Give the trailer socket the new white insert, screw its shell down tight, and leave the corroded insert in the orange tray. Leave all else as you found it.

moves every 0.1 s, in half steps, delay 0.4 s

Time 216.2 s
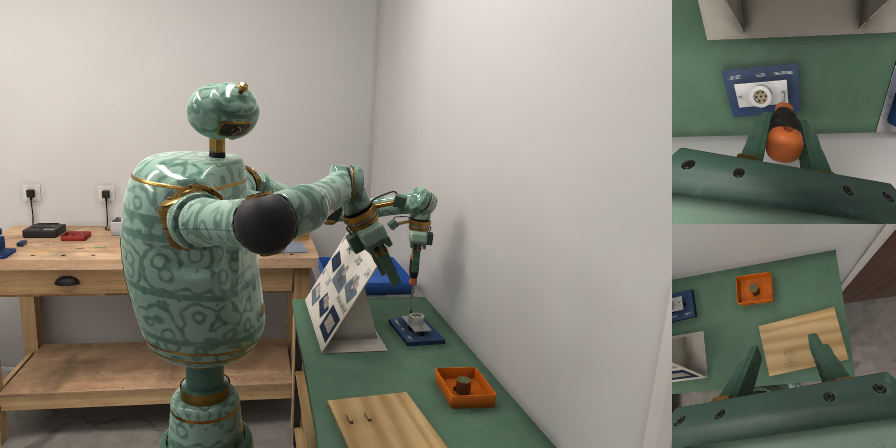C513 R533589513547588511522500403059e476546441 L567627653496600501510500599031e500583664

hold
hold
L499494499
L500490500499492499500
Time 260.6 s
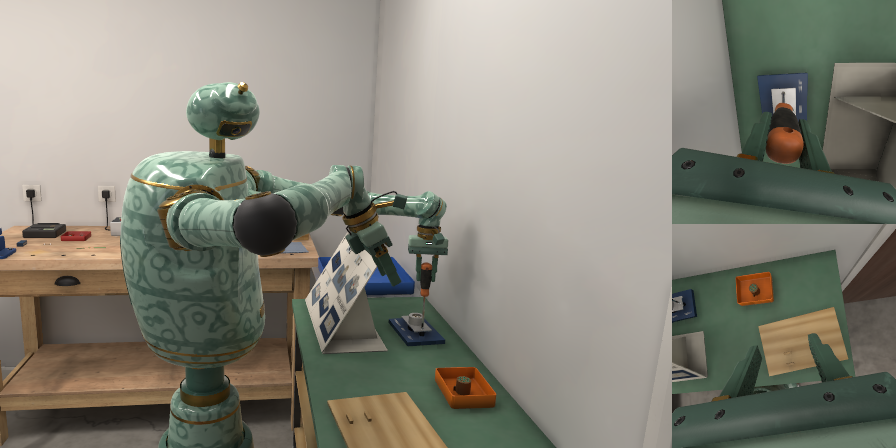C513 R533589513546588511522500403059e476546441 L573628629500600495401500517031e506575656

L499502499501610501500
L497502500501612501500e502504491
L497502500500612503500
L499500501500612503500
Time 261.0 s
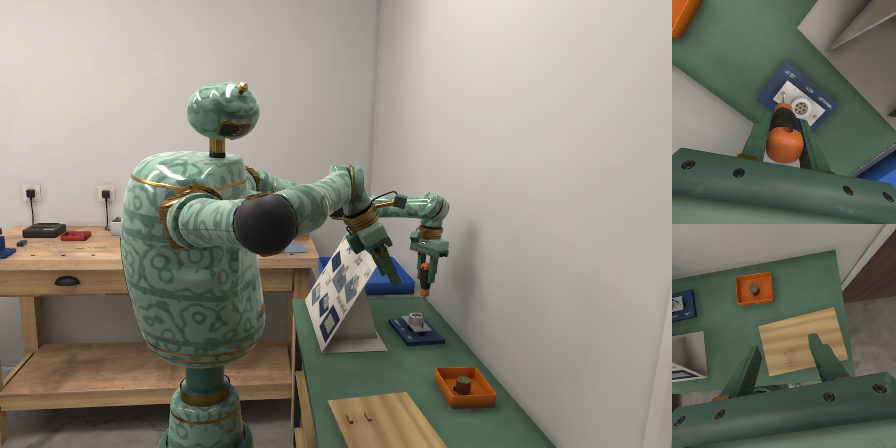C513 R533589513546588511522500403059e476546441 L573628629496600498449500586031e507577653

L497498500500604503500
L497494500501564501500
L497488500501512501500
L497490500500456500500
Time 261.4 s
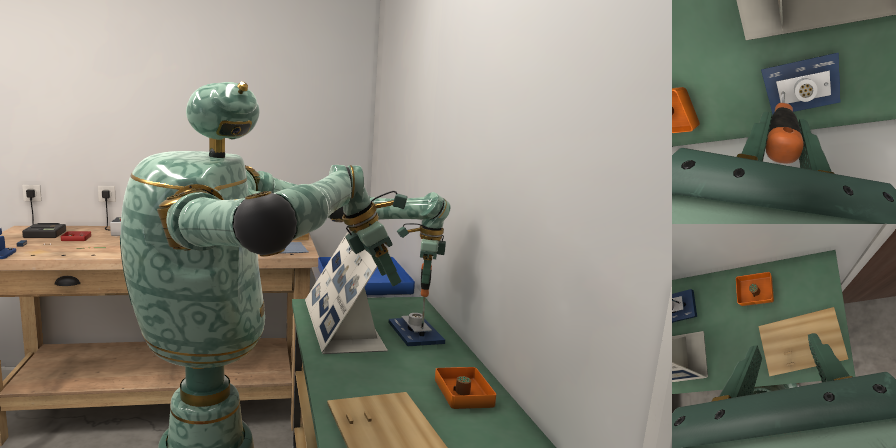C513 R533588513547588511522500403059e476546441 L573628629496600501521500598031e507578651

L500496500499410499500
L501498501499392499500
L500498500500390500500
L497498500500390500500
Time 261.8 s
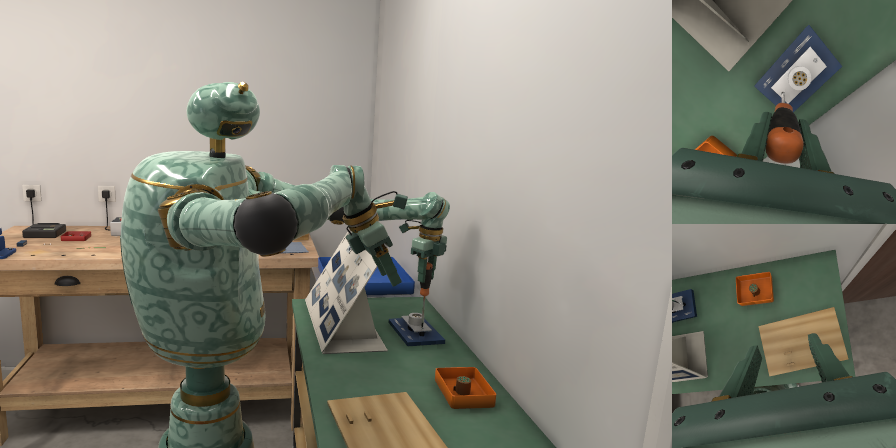C513 R533589513546588511522500403059e476546441 L572628629497600504572499569031e507579651

L499498499500390497500
L500498500500388497500e499486516
L499498501499388499500
L499498501500390500500
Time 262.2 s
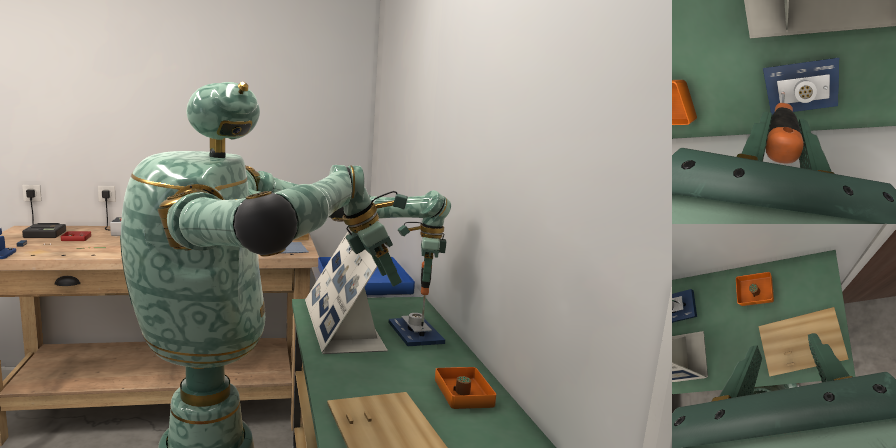C513 R533589513546588511522500403059e476546441 L573627629495600500503500600031e508577651

L499498501500390500500
L499498499499390499500
L497498500499388499500
L499498501500388500500
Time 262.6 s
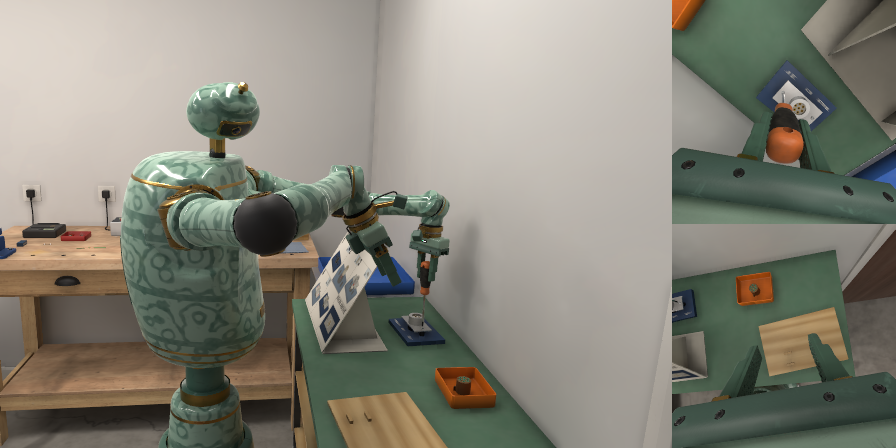C513 R533589513546588511522500403059e476546441 L573627629497600497427500568031e507575655

L500498500500390500500
L499498499499390499500
L497498500500388497500
L497498500500388500500
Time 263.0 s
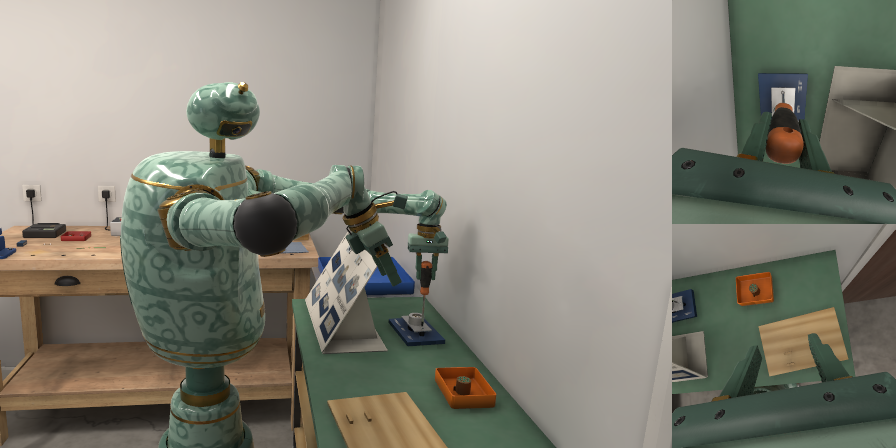C513 R533589513546588511522500403059e476546441 L572627629501600495401500490031e506573658

L499498499499390499500e501480501
L499498499500390497500
L499498501499390499500
L500498500499388499500
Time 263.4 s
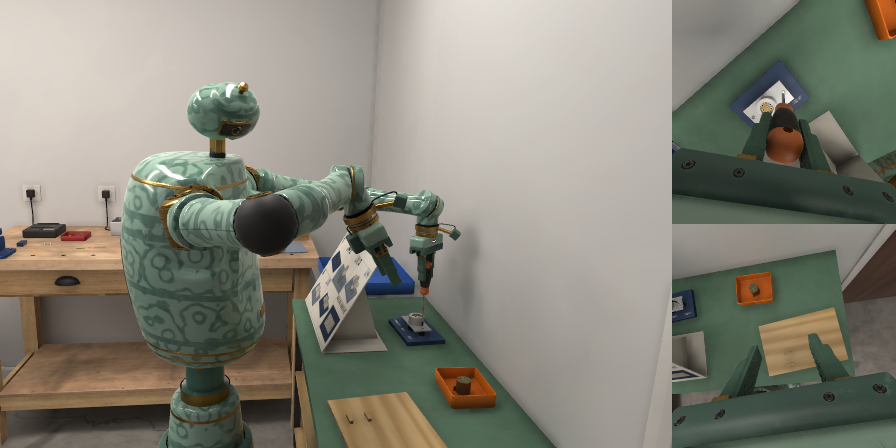C513 R533589513546588511522500403059e476546441 L572627629504600498443500418031e505571660

L499500499500396500500
L499504499501436499500
L500510500501478499500
hold
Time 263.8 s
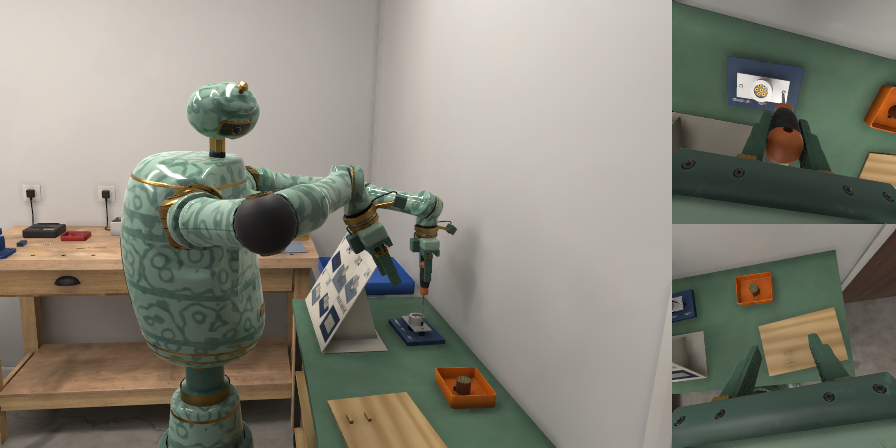C513 R533589513546588511522500403059e476546441 L572627629505600501524500403031e506567660

L496504502499500501500
L497502500
hold
L497502500501508501500
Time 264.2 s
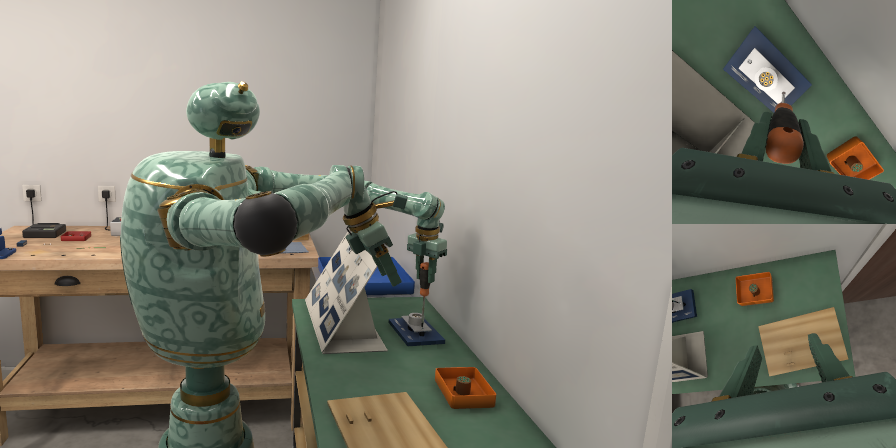C513 R533589513546588511522500403059e476546441 L572628628504600504568500426031e507566658

L499502501501548501500
L499502501500590503500
L499502501500610503500
L499502501500612503500
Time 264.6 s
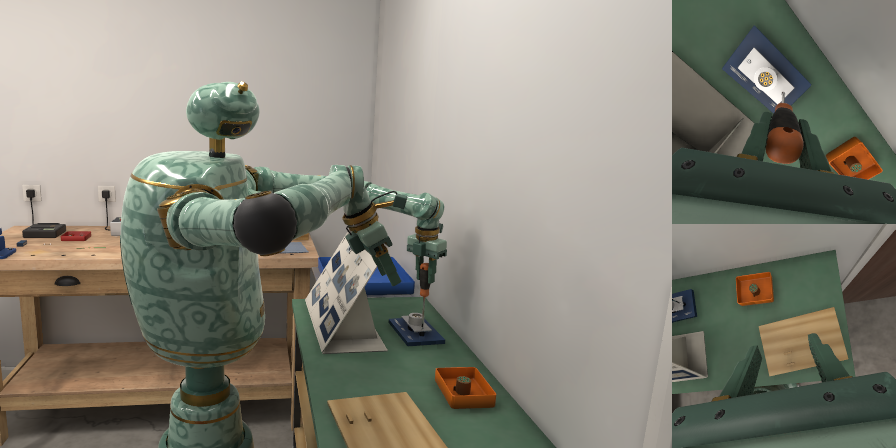C513 R533589513547588511522500403059e476546441 L572628628504600503568500427031e507566658

L499502501500614503500
L499504501501614501500e500510500
L497504500501612501500
L500504500501612501500
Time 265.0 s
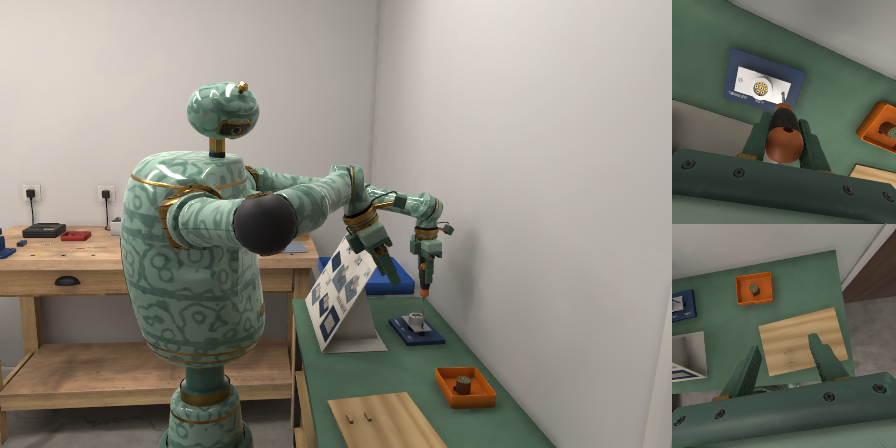C513 R533589513546588511522500403059e476546441 L572628628505600501529500404031e506568660

L500504500500612503500
L500504500500612503500
L497504500501614501500
L497504500501614501500
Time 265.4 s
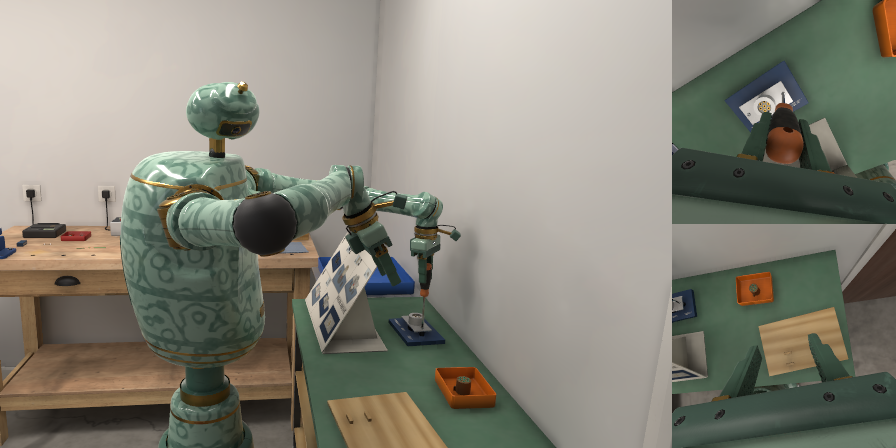C513 R533589513547588511522500403059e476546441 L572628629505600497437500422031e505571660

L499502501501614501500
L500502500501614501500
L500502500501614501500
L499502499501614501500
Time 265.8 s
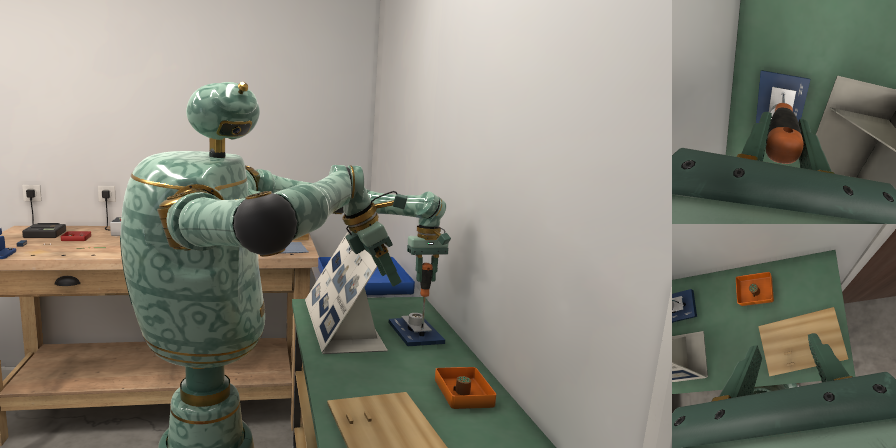C513 R533589513546588511522500403059e476546441 L573628629501600495401500485031e506574657

L497502500501612501500
L499502501500612503500
L499502501500614503500e501504493
L497502500501614501500
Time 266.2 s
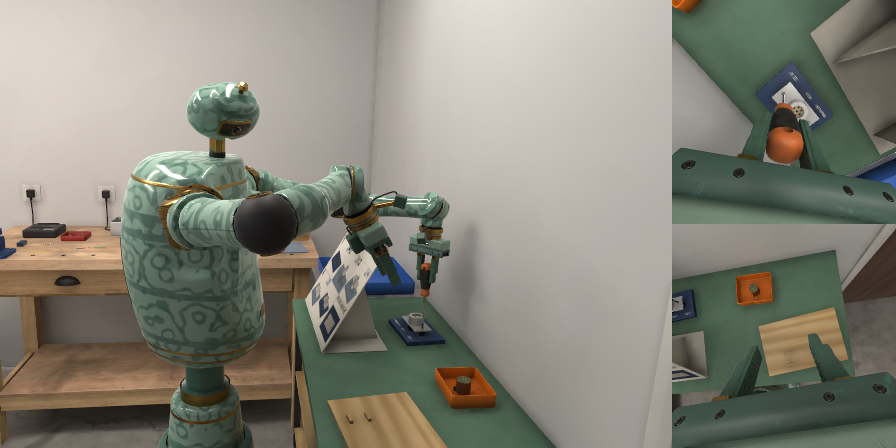C513 R533589513546588511522500403059e476546441 L573628629496600497432500573031e507576653

L497500500501614501500
L499498501500604503500
L499494501499564501500
L497488500500514500500
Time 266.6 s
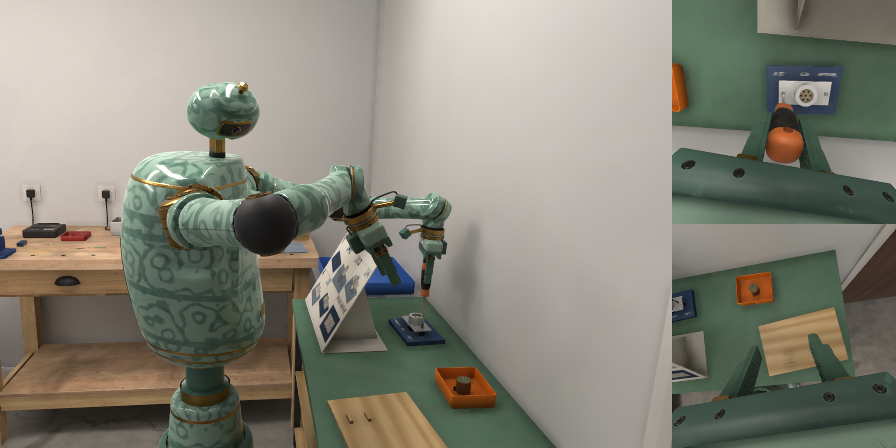C513 R533589513546588511522500403059e476546441 L573628629495600501510500599031e508577651

L499490499500454500500
L500496500500410500500
L500498500500392500500
L500498500501388499500
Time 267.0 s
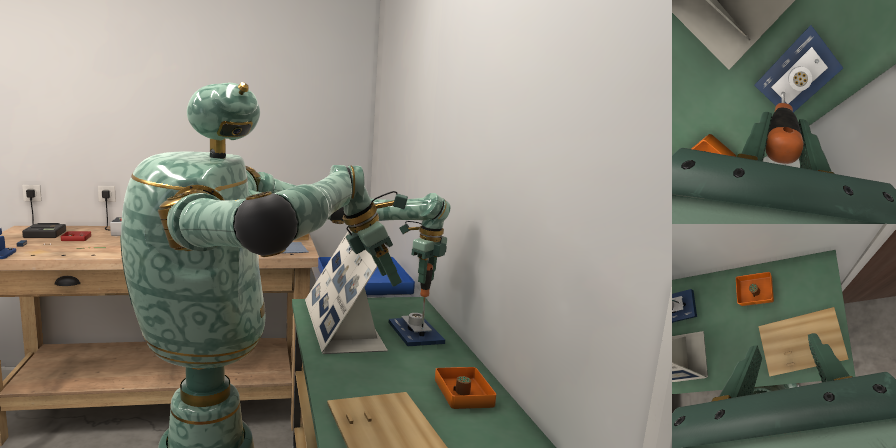C513 R533589513546588511522500403059e476546441 L573628629497600504572500569031e507579651

L499498501500390497500
L499498501500390497500
L499498501499388499500e498486514
L499498499499390499500
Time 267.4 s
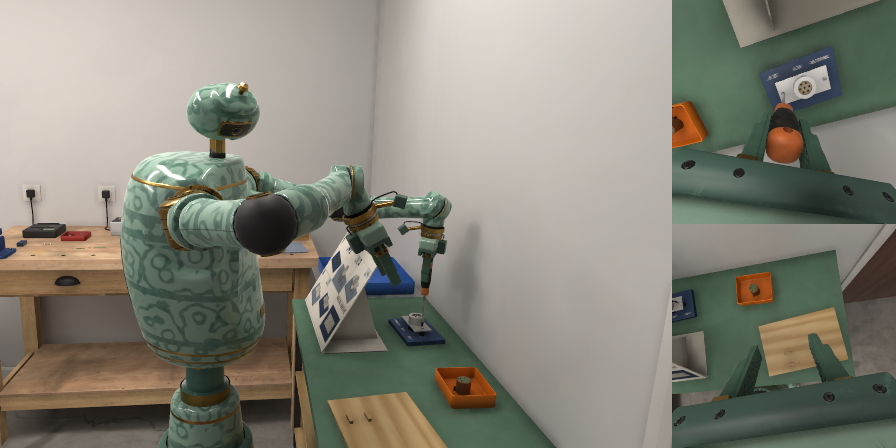C513 R533589513546588511522500403059e476546441 L573627629495600502535500594031e508577651

L499498499500390500500
L497500500500388500500
L499498501499388499500
L499498501499388499500
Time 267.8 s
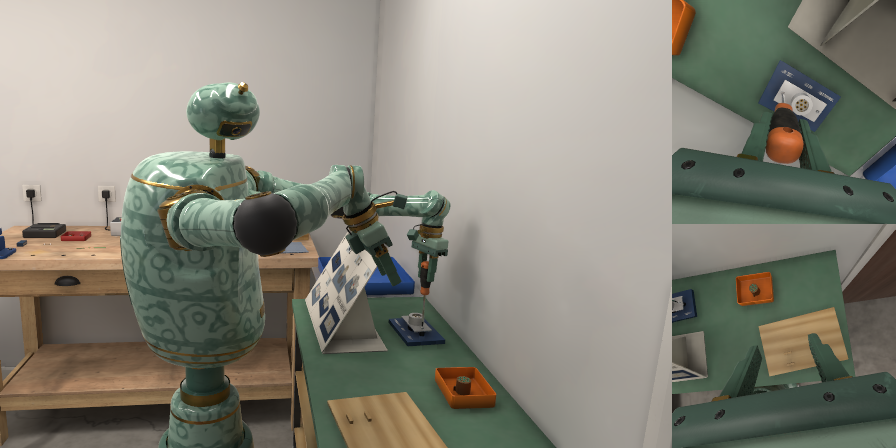C513 R533589513546588511522500403059e476546441 L573627629496600497443500582031e507575654

L499498501500390500500
L499498499500388500500
L499498499500388497500
L497498500500388497500e499480510
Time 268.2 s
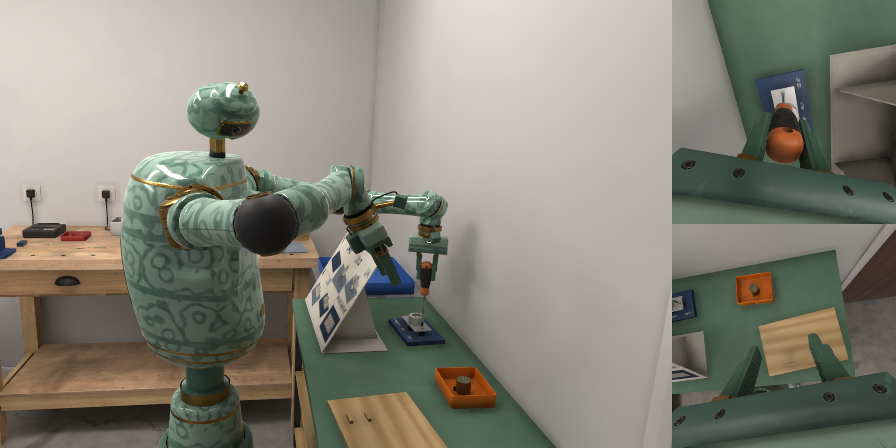C513 R533589513546588511522500403059e476546441 L573627629499600495402500521031e506573657

L497498500499388499500
L499498501499388499500
L500498500499390499500
L500496500499390499500
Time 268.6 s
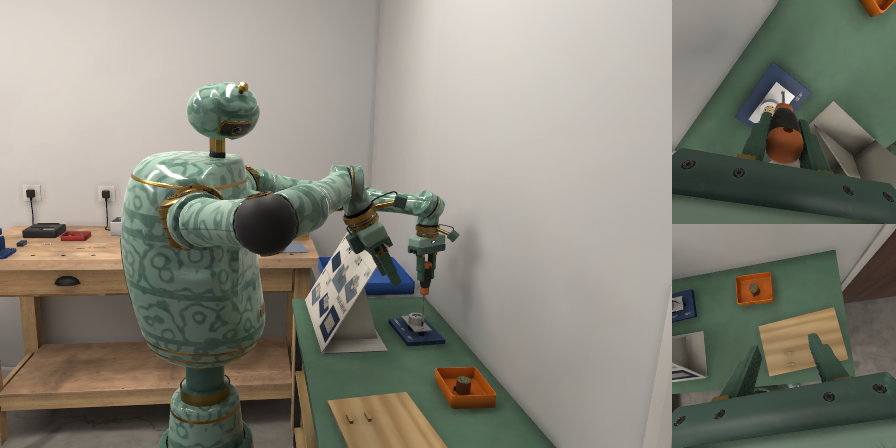C513 R533589513546588511522500403059e476546441 L573627629503600496420500440031e505571660

L499498499500388500500
L499500499500396500500
L499504499500436497500
L500510500
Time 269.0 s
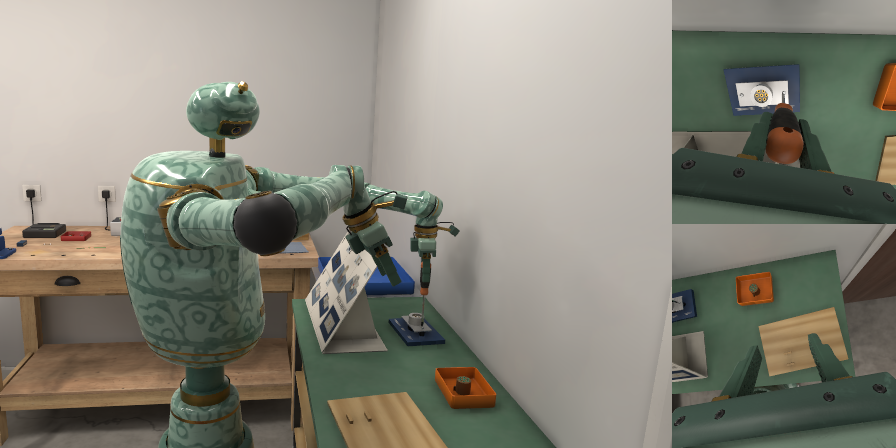C513 R533589513546588511522500403059e476546441 L572627629505600500503500400031e506567660

L499508501
L499502501500500500500
hold
hold
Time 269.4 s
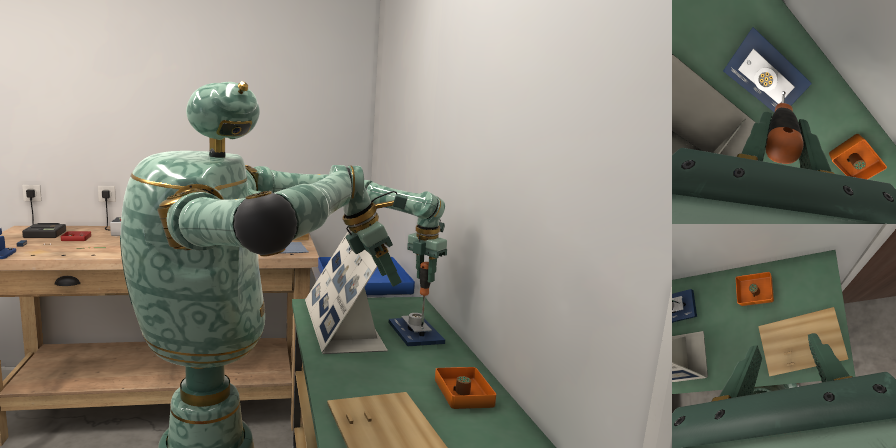C513 R533589513546588511522500403059e476546441 L572627628503600503565500424031e507565658

L499502499501548501500
L499502499501596501500
L499502501500610503500
L499502501500612503500e497512506
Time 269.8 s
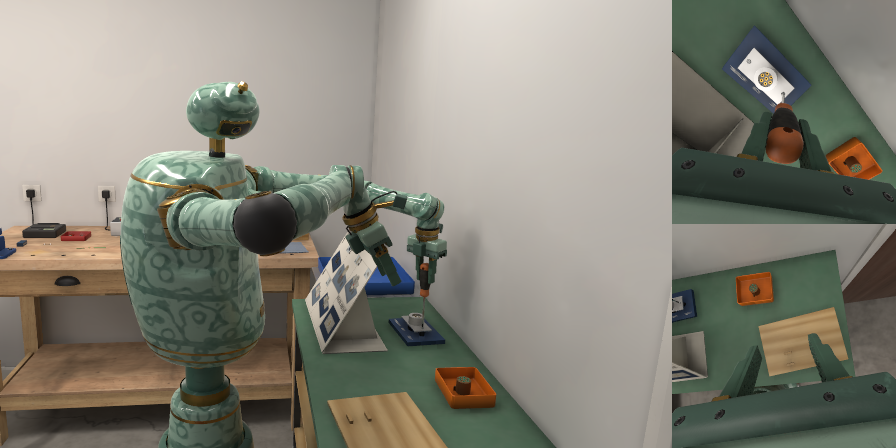C513 R533589513546588511522500403059e476546441 L572628628504600503568499427031e507565658

L500502500500612503500
L499502499501612501500
L497504500501612501500
L499504501500612503500
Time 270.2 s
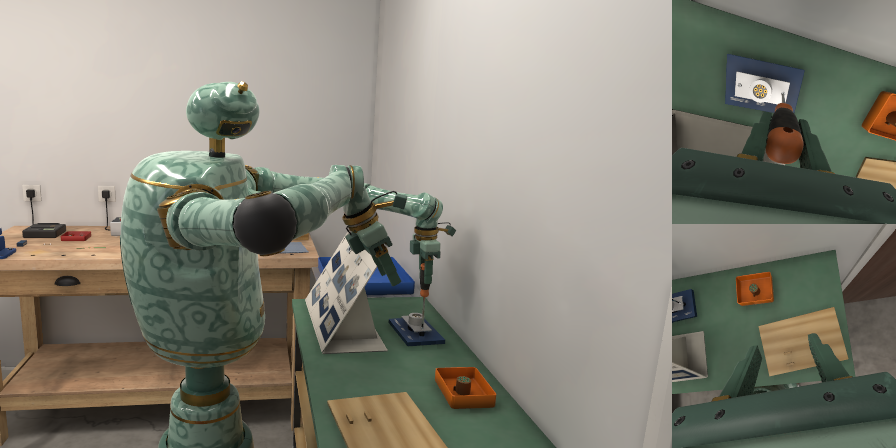C513 R533589513546588511522500403059e476546441 L572628628506600501518500402031e506568660

L500504500500612503500
L499504499500612503500
L499504499501614501500
L497502500501614501500
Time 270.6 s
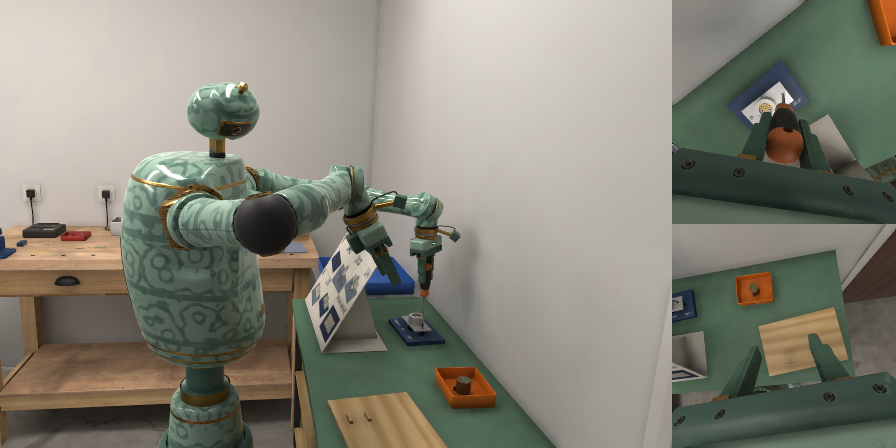C513 R533589513547588511522500403059e476546441 L572628628505600497438501422031e505571660

L499502501500612503500
L500502500500612503500e505502483
L499502499501612501500
L499502499501612501500
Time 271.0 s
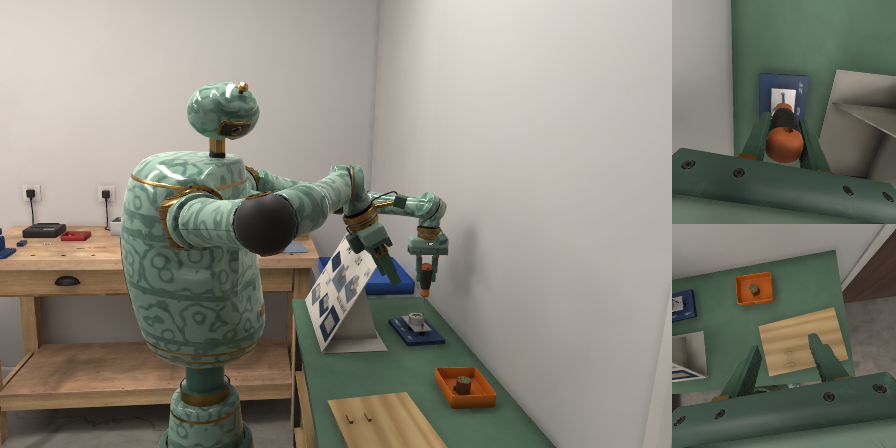C513 R533589513546588511522500403059e476546441 L573628629500600495400500496031e506574657

L499502501500612503500
L499502501499612501500
L497502500500612500500
L499502499501612501500
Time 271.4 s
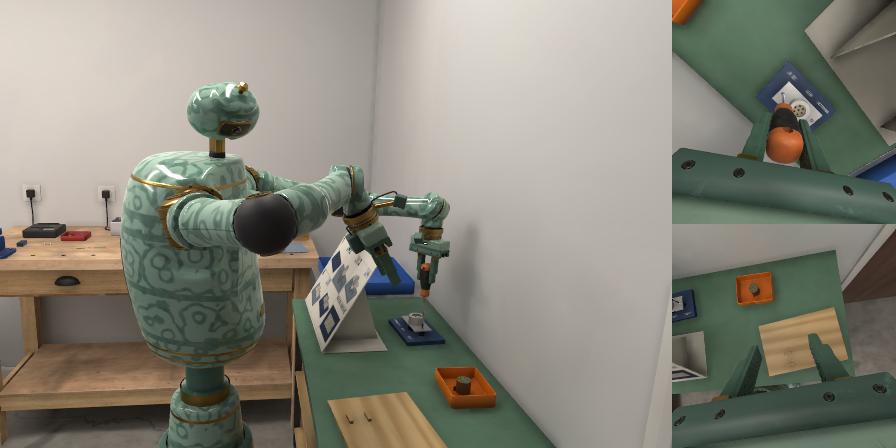C513 R533589513547588511522500403059e476546441 L573628629496600497439500579031e507575654

L499500499500612503500
L499498499500606503500
L497494500499564501500
L497488500500514500500
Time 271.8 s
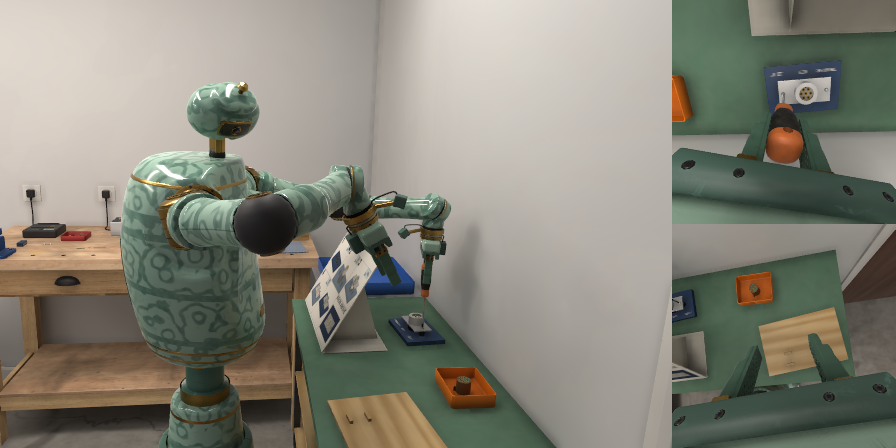C513 R533589513546588511522500403059e476546441 L573628629496600501520500598031e508577651

L499490499500456500500
L500496500500410500500e503484500
L500498500499392499500
L501498501500388497500
